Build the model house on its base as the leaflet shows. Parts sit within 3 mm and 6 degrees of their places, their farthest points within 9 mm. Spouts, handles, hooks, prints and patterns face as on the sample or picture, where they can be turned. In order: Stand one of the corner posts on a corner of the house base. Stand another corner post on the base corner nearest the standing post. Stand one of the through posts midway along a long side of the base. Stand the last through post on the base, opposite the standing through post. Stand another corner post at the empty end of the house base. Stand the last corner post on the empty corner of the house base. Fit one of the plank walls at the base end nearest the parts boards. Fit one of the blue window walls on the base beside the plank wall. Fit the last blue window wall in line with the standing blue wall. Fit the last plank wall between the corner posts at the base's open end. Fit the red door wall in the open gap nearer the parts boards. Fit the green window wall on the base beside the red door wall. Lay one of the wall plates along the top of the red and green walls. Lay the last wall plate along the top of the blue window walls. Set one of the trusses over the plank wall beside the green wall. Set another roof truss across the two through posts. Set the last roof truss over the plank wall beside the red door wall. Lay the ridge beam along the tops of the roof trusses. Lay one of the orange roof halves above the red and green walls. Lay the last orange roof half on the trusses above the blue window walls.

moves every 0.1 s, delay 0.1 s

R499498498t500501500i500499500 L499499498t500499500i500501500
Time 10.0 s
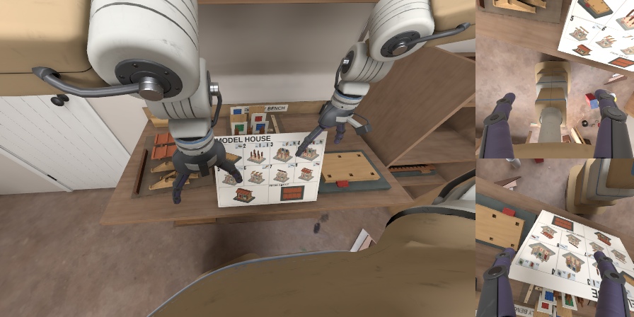C550 R568589335500600500407500464126t500426646i500574647e605495302 L488582294500600500593500536126t500575646i500426647e441502269 E479550

R499497499t500512500i500488500 L495498497500495500500t500488500i500512500
R498496500 L489497495500488500500e491495497
R496494500501500500500t500510499i500490499 L481496492500480500500t500489500i500511500e484489493
R496493499t500507499i500490499 L475496490500473500500t500493500i500511500e479485490
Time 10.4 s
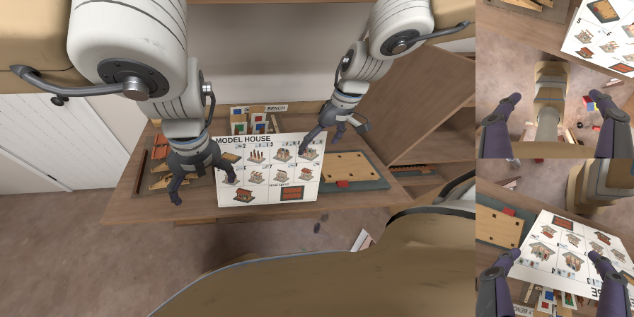C550 R567588336500600500407500464109t500437646i500562647e605495302 L485581293500600500588500547109t500563646i500437647e439501268 E479550

R495492499501500500500t500506500i500489500 L472495489500469500500t500494500i500511500e476486490
R495492500t500506500i500488500 L471495489500467500500t500495500i500511500e475488489
R495492501501500501500t500506500i500488500 L471495489500467500500t500494500i500511500e474493491
R495491502t500507500i500488500 L471495489500467500500t500493500i500511500e473499493
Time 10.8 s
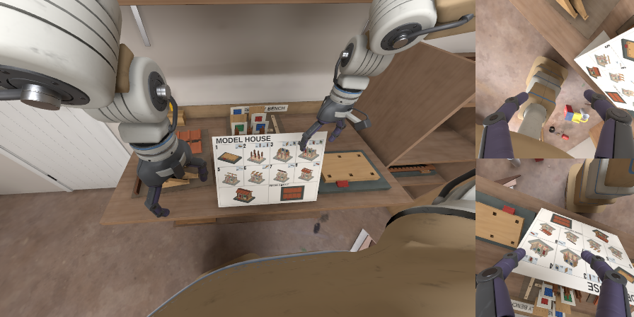C549 R566586336500600501407500464089t500445646i500550647e604493302 L473580290500600500559500581089t500556646i500450647e428495264 E479550

R494489502502500500500t500508500i500488500 L471495488500466500500t500492500i500511500e474496490
R493489501t500508500i500488500 L471495488499467500500t500492500i500504500e477494487
R493488501501500501500t500508500i500488500 L471494489499467500500t500492500i500504500e476496487
R493487502501500501500t500508500i500488500 L471495489500467500500t500492500
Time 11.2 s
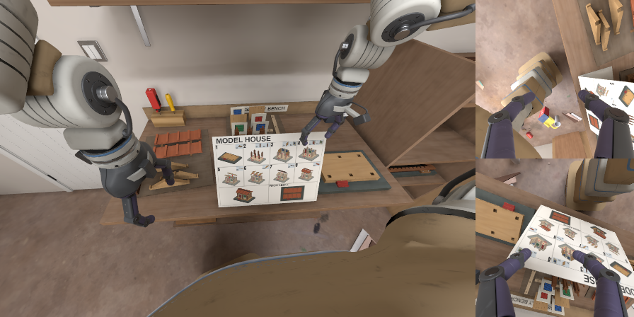C549 R563582338499600503407500464065t500454646i500535647e603491301 L461578286501600500513500599069t500546647i500460647e416493259 E479550

R492487503502500500500t500509500i500495500 L471495489500467500500t500502499i500505499
R492487502502500500500t500512500i500495500e495498501 L471495489500467500500t500490499i500521496e479495482
R492487502t500512500e497501502 L471495489499467501500t500494499i500507499e482493481
R494488502501500501500t500501500e497500502 L472495489499467501500t500483498i500515497e481498483
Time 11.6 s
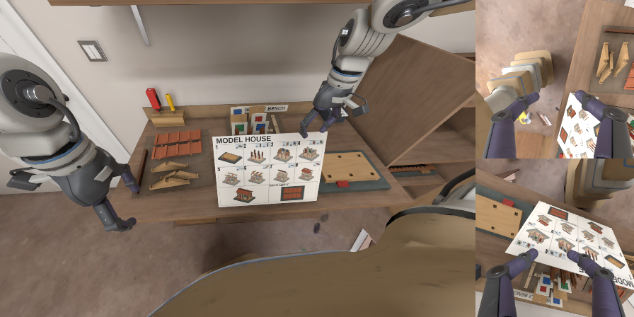C549 R560577340498600505407500464044t500467646i500527647e602490300 L449577282501600501465500594050t500538646i500472645e406492252 E479550

R493488502502500501500t500507498i500485496e495498502 L472495490500467500500t500502501i500488502e478502484
R492488502t500504500i500499500 L471495490500467500500t500505501e481498480
R493489502501500500500t500511498i500488496 L470495490500467500500t500508501i500487502e484496478
R494489501501500500500t500501501i500506502 L470495490500467500500e484499479
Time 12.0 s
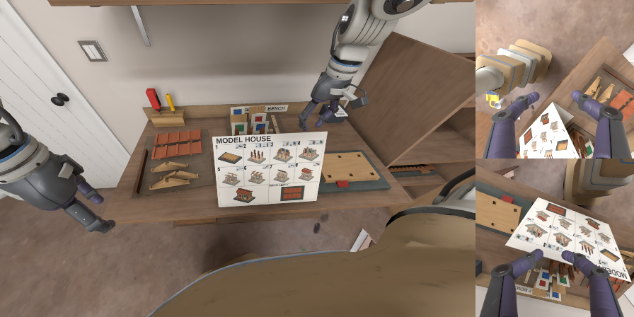C549 R557573341497600507407500464029t500474645i500520645e601489301 L437575278501600501425500566055t500537646i500465647e397491244 E479550

R494489501 L470494490499467501500e487498479
R495491501501500500500i500508502 L471494491499467501500e490497479
R496492501 L472494492500468500500e489499480
R496492501501500501500 L471494492500467500500e488501481
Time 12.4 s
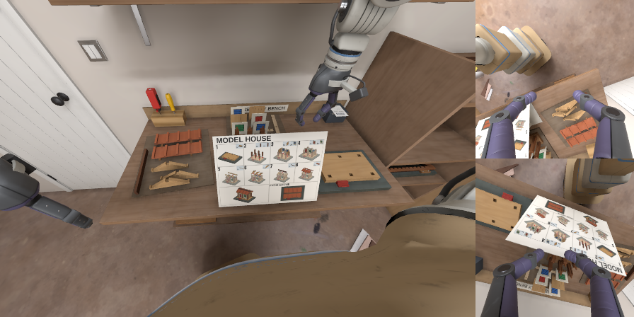C549 R555569343497600508407500464033t500474646i500524647e598487300 L425573275500600500403500523059t500538646i500462647e391490234 E479550

R496493501 L471495492500468500500e492498481
R497494500501500500500e498501502 L472495493500469501500e494499483
R498495499501500500500e499503504 L477494494500474501500e495501488
R499496500e499504504 L484495495500481501500
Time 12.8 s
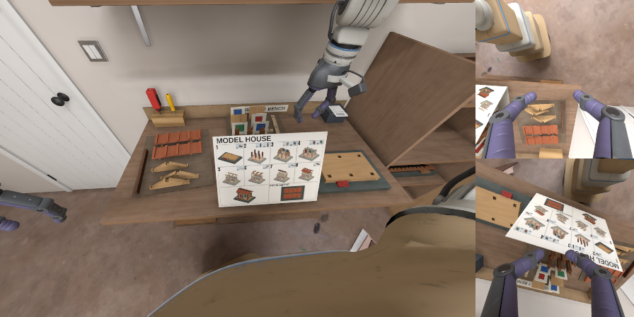C549 R554566343497600509407500464034t500474646i500525647e598486300 L413571272501600500403501477059t500538646i500462647e386490225 E479550

R499497500e498502503 L491497496500488501500
Re498501502 L497498497
L500498498500499500500
hold
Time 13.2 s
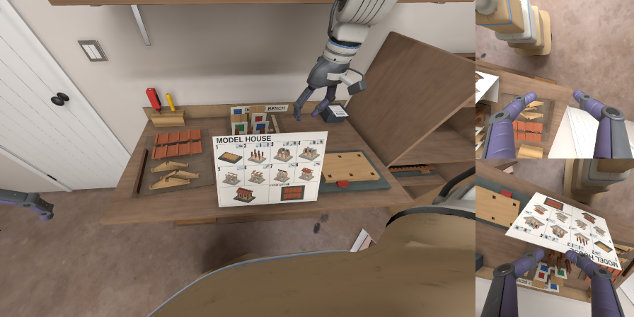C549 R553566344496599509407500464034t500474646i500525647e598487301 L409570271500600500407500463059t500538646i500462647e385491222 E479550

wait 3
R501498498 L501498498
R501497497
hold
hold
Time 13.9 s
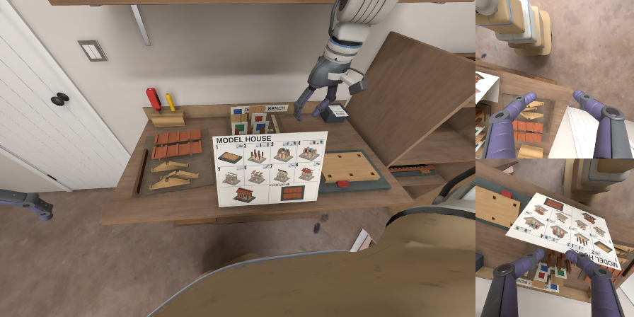C549 R554565343496599509407500464034t500474646i500525647e598487300 L409570271500600500407500463059t500538646i500462647e385491222 E479550

R500499499
hold
R502498500501501500500
R507497501501503501500
R513495502502506503500
R519493503502510504500e516502491
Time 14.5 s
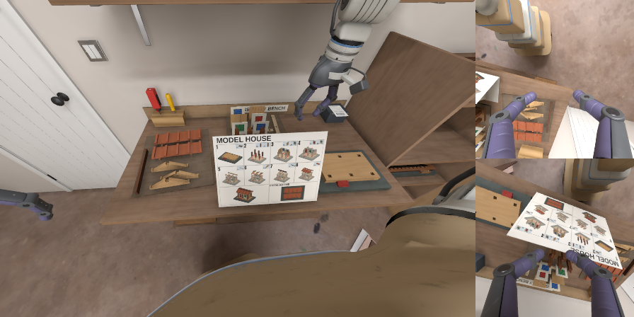C549 R555565344496599510406500466034t500474646i500525647e599487300 L409570271500600500407500463059t500538646i500462647e385491222 E479550

R524493504503512505500e519502487
R527494505503515507500e524505485
R531495504503517509500e528510483
R532498502502518511500e531514481
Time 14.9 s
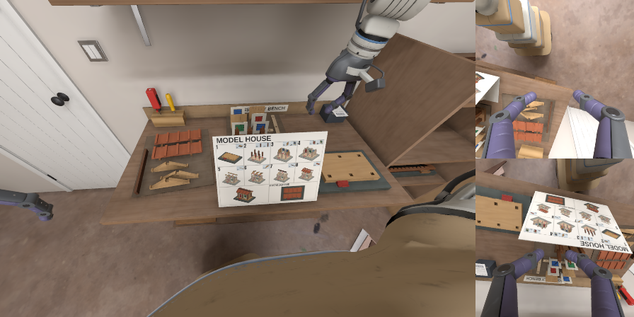C549 R564563346490598515402493483034t500474646i500525647e608489294 L409570271500600500407500463059t500538646i500462647e385491222 E479550

R531501499501519513500e533520480
R527506498500518514500e533525482
R522511496499517515500e531531484
R514516495497515517500e529537486
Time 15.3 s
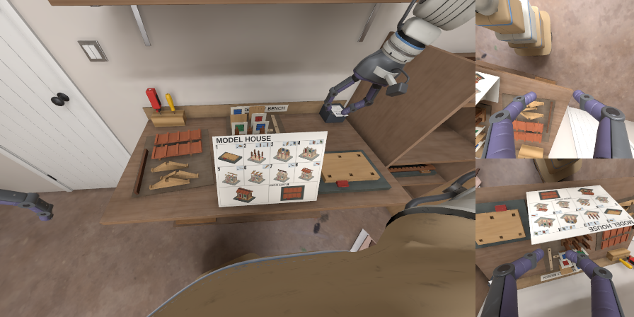C549 R576564347476595521404474508034t500474646i500525647e623498286 L409570271500600500407500463059t500538646i500462647e385491222 E479550

R504519494496512518500e525542491
R493521493495508518500e520544496
R480522493495505518500e514547503
R468521493495501517500e507547510
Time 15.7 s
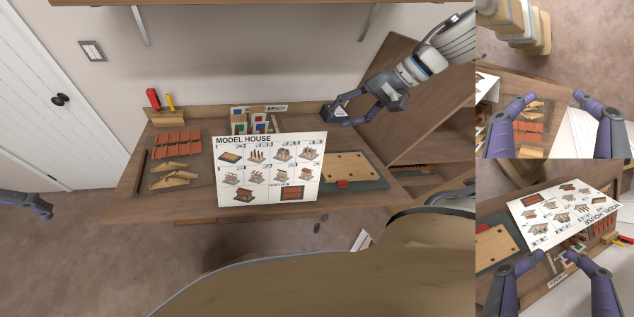C549 R578572346456587522417451527034t500474646i500525647e634516281 L409570271500600500407500463059t500538646i500462647e384491222 E479550

R458517492494496516500e500543518
R448513491494493514500e492542525
R442508489495490512500e486538531
R439503487497487510500e481529536
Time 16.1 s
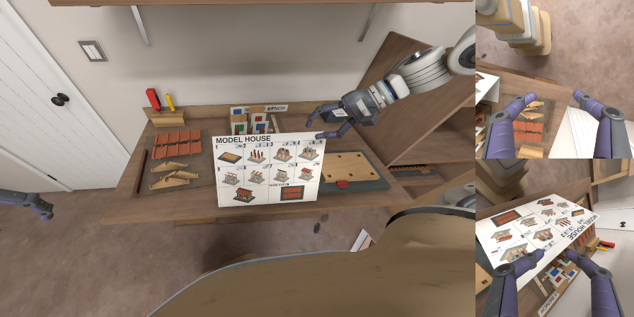C549 R560580343436576512430435529034t500474646i500525647e634535288 L409570271500600500407500463059t500538646i500462647e384491222 E479550

R437498484498485507500e474520538
R442495481499485503500e471509538
R445493479501484501500e468502537
R452492479503484498500e466494535
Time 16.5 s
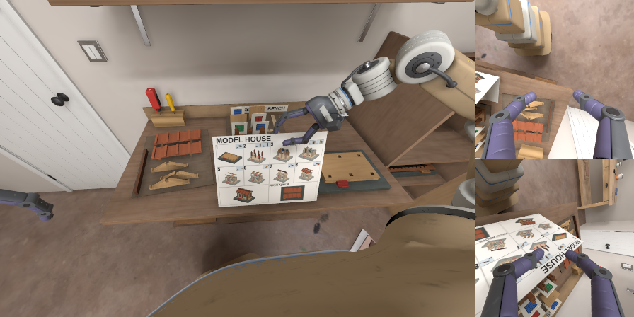C549 R535580336428569495432429518034t500474646i500525647e624543303 L409570271500600500407500463059t500538646i500462647e385491222 E479550

R458493478504485496500e466488531
R466494480505487495500e470482526
R473495482506488494500e471480521
R479496485506489493500e472476517 L500499498
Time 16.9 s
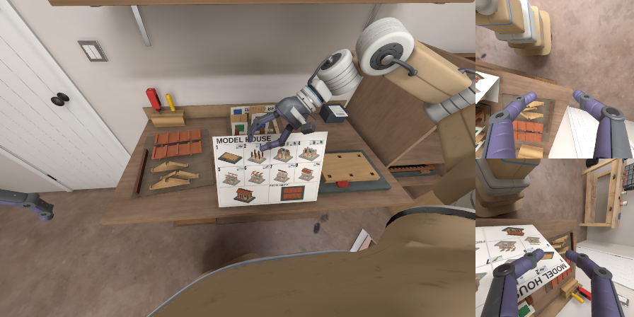C549 R517578328434573484426433499034t500474646i500525647e611539316 L409570271500600500407500463059t500538646i500462647e385491222 E479550

R485497488506492493500e476477512
R489498490506494493500e479479509
R493499492505495494500e482482506
R496499495504496495500e486485504
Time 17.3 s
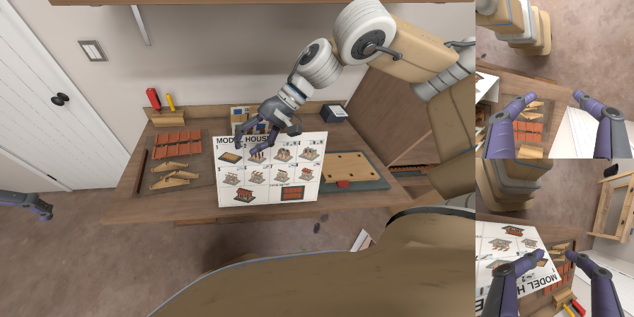C549 R510578323444581482421442483034t500474646i500525647e601529321 L409570271500600500407500463059t500538646i500462647e385491222 E479550

R498499496504497496500
hold
hold
hold
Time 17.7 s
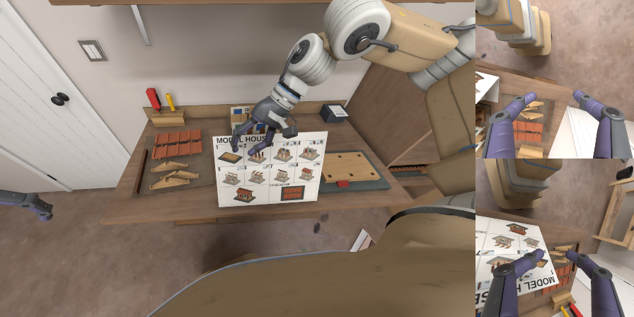C549 R509578321450585484418447477034t500474646i500525647e597525322 L409570271500600500407500463059t500538646i500462647e385491222 E479550

R502496512501499498500
R503494526502499495500
R504492537503498491500e474472502
R505492543504498487500e465462500
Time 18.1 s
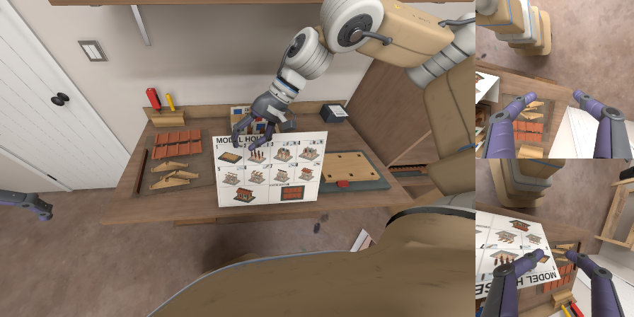C549 R509577327452587485417450475034t500474646i500525647e594523323 L409570271500600500407500463059t500538646i500462647e385491222 E479550

R504492538504499488500e464464497
R503494528504499491500e470473496
R503495515
R502497504502500498500
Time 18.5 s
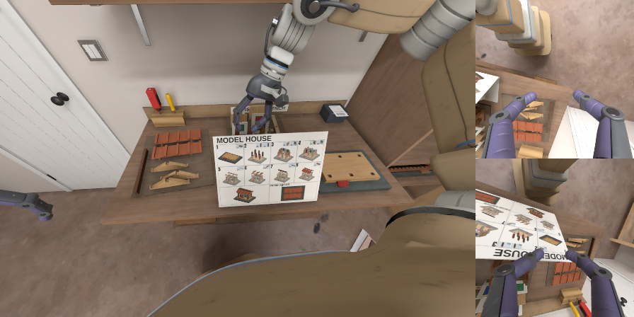C549 R511575342467593487411464471034t500474646i500525647e582509322 L409570271500600500407500463059t500538646i500462647e385491221 E479550

hold
hold
R501499499
B505502494
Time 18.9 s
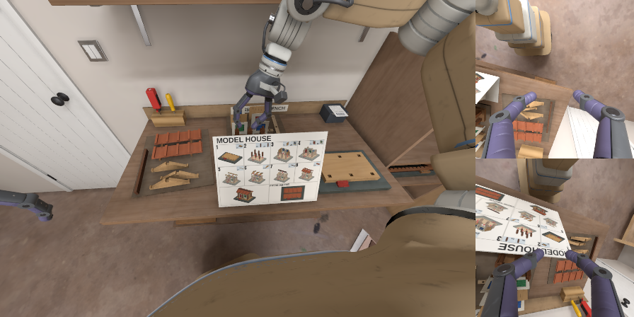C549 R512574344468594489411466471034t500474646i500525647e580508322 L409570271500600500407500463059t500538646i500462647e385491222 E479550

B513506482
B521511470
B529514460
B535517453
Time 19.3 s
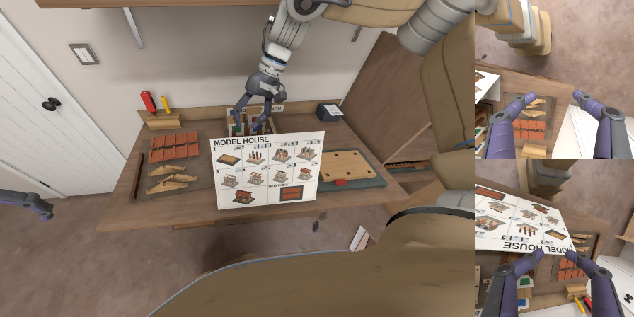C549 R511574345468594489411466471034t500474646i500525647e579508323 L409570271500600501407500463059t500538646i500462647e384491223 E479550

B538518449
B539518447
B538517448
B533515454
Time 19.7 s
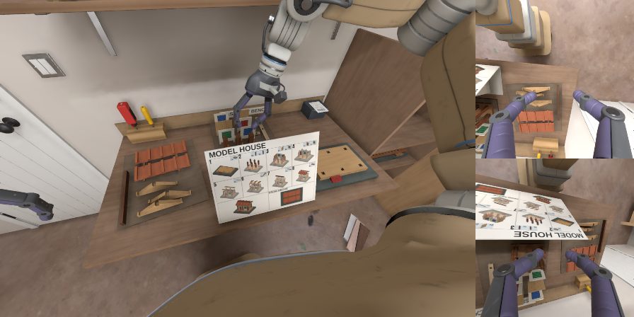C549 R512574344469594489410467471034t500474646i500525647e581508322 L409570271500600500407500463059t500538646i500462647e385491222 E479550

B526513463
B518509475
B510505487
hold
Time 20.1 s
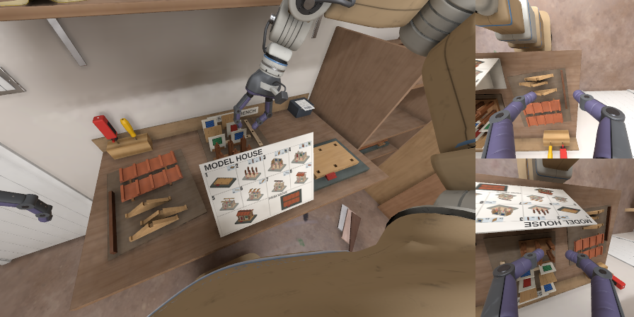C550 R512574343468594489410467471034t500474646i500525647e582508321 L410570270500600500407500463059t500538646i500462647e386491220 E479550

hold
hold
hold
hold
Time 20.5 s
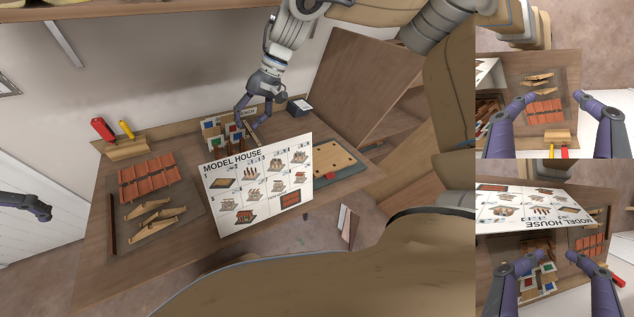C549 R512574344468594489411466470034t500474646i500525647e580508322 L409570270500600501407500463059t500538646i500462647e385491222 E479550

hold
hold
hold
R503509506501499498500e491497500
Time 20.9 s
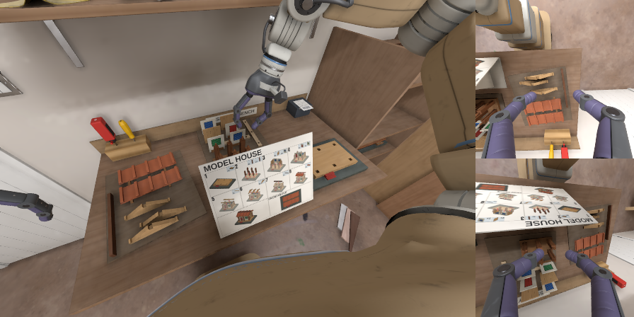C549 R512574344468594489410467471034t500474646i500525647e580508322 L409570271500600500407500463059t500538646i500462647e385491221 E479550

R505521515502499495500e483499502
R506532523503499492500
R507539527504498490500
R507544529505498489500
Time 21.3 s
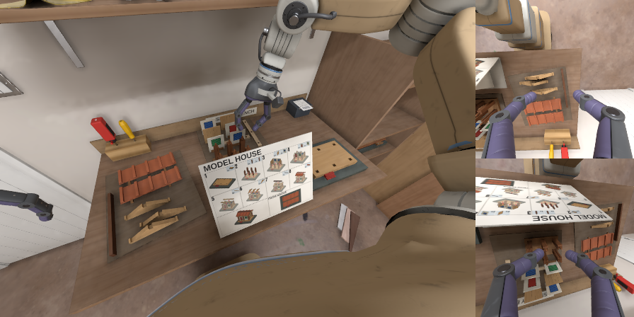C549 R513582350475596490409473469034t500474646i500525647e575508323 L409570271500600500407500463059t500538646i500462647e385491222 E479550

R506546529505498489500
R504545527505498489500
R503545526506498490500
R501539523505498492500
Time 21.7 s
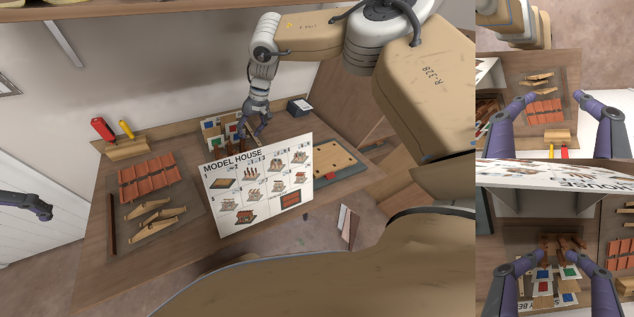C549 R516602363491599495407490465034t500474646i500525647e558518325 L409570271500600500407500463059t500538646i500462647e385491221 E479550

R500532519503499494500
R500524511
R500518504502500499500
R502509500
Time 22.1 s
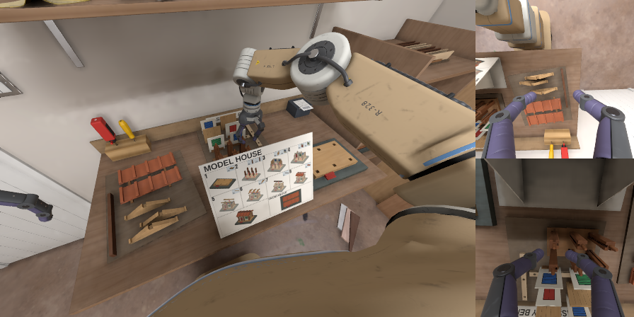C549 R516617371500600499407500463034t500474646i500525647e543531324 L409570270500600500407500463059t500538646i500462647e385491221 E479550

R502503498
hold
hold
hold
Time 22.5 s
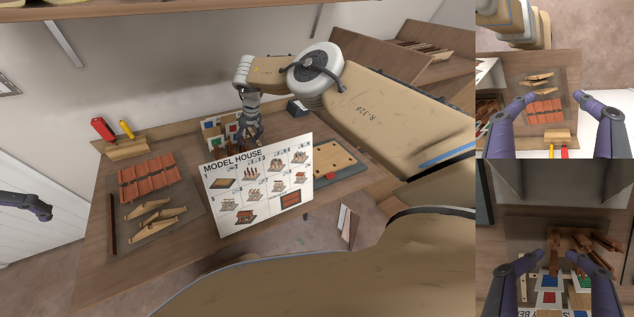C549 R516620372500600500407500463034t500474646i500525647e543533324 L409570271500600500407500463059t500538646i500462647e385491221 E479550

hold
R503499497
hold
R503498497
hold
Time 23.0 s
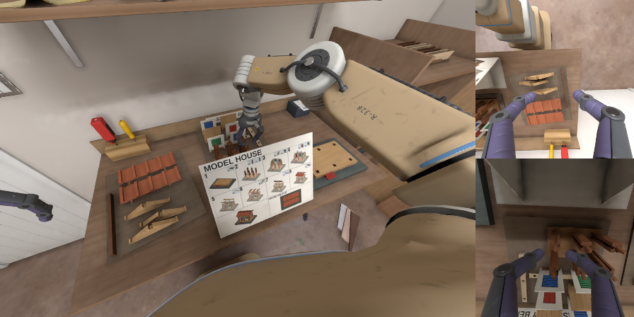C549 R516620372500600500407500463034t500474646i500525647e543533324 L409570271500600500407500463059t500538646i500462647e385491221 E479550

hold
hold
R501507498
R501515498500499501500
R501521497
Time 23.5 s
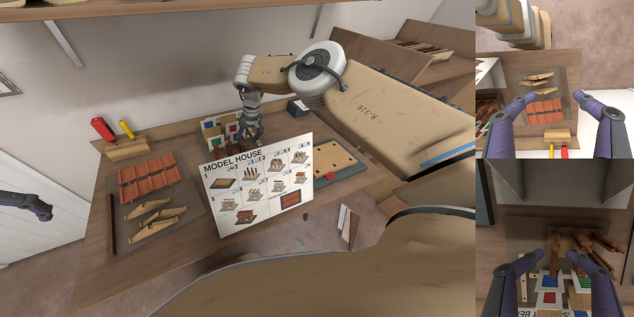C549 R516621372500600500407500463034t500474646i500525647e543534324 L409570271500600500407500463059t500538646i500462647e385491221 E479550

R501521498
R501518498
R501512498501500500500
R501506497
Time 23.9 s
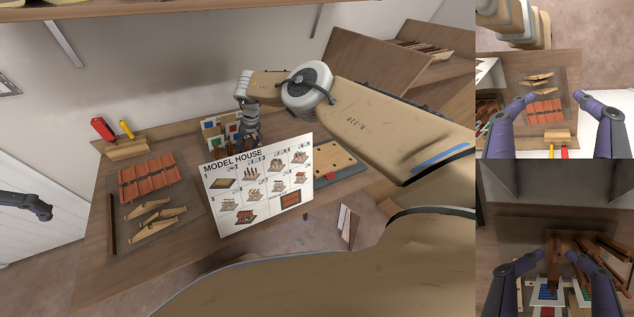C549 R516630372500600500407499462034t500474646i500525647e541541323 L409570271500600500407500463059t500538646i500462647e385491221 E479550

hold
R502499498
hold
hold
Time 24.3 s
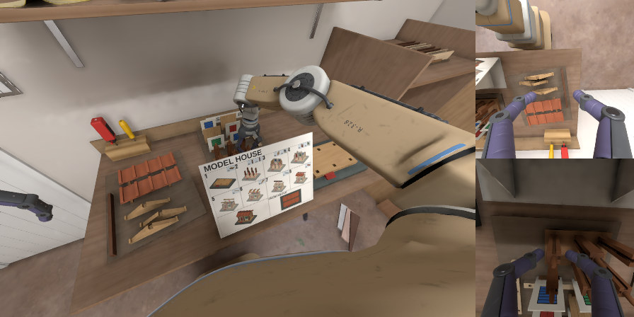C549 R516632372500600500407500462034t500474646i500525647e541542323 L409570271500600500407500463059t500538646i500462647e385491221 E479550

Rt500505500i500495500
hold
Rt500505500i500495500
Rt500505500i500495500
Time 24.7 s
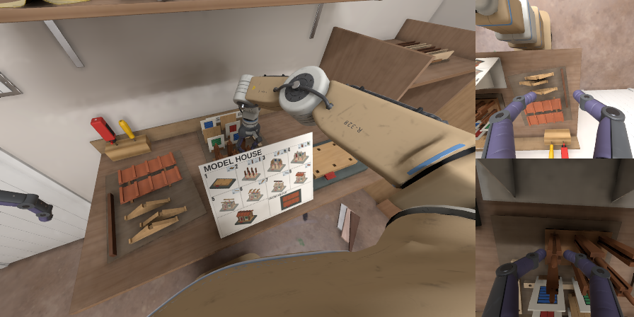C549 R516632372500600500408500462026t500479646i500521647e541542323 L409570271500600500407500463059t500538646i500462647e385491221 E479550

Rt500505500i500495500
Rt500505500i500495500
Rt500501499i500498499
Rt500511495i500483493
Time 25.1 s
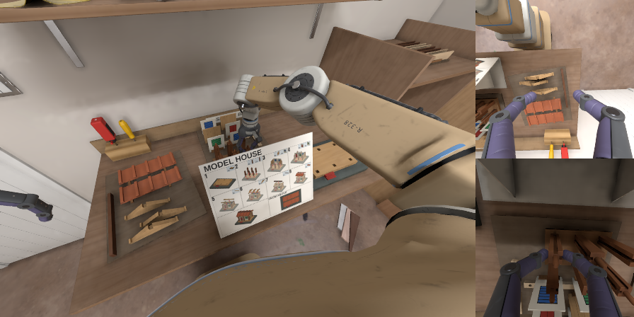C549 R516631372500600500407500462019t500483647i500518647e541542323 L409570271500600500407500463059t500538646i500462647e385491221 E479550

Rt500521490i500469484
Rt500528485i500461476
R502497497t500527486i500462477
R502489497
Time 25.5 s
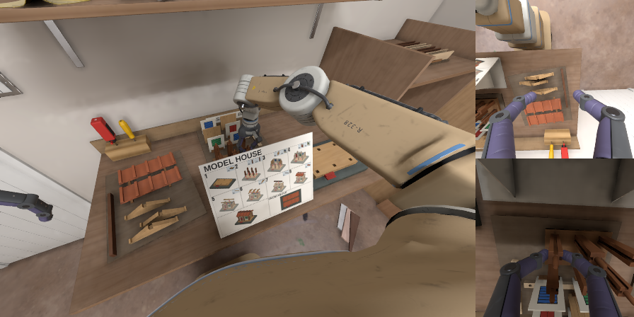C549 R516632372500600500407500462015t500485645i500516646e541542323 L409570271500600500407500463059t500538646i500462647e385491221 E479550

R503481498i500462477
R504474498500502500500
R508470498500505500500
R518468498499509500500
